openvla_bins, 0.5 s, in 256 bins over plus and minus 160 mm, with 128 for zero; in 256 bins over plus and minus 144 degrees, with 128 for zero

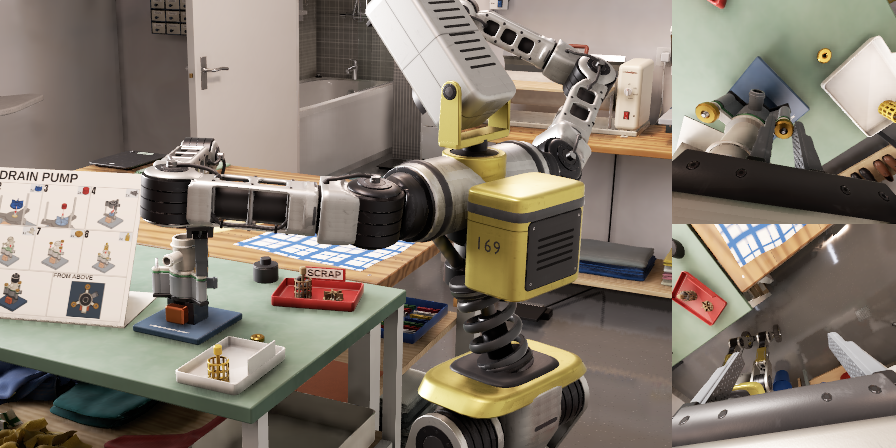R 256 -228 2060, 0 96 27, 74 -18 65, 110. L -244 77 1805, -2 95 30, 9 30 -95, 23. Base. Camera 704, 0 -96 -27

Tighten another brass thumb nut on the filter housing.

128 128 128 128 128 128 255 128 128 128 127 150 135 88 128 128 128
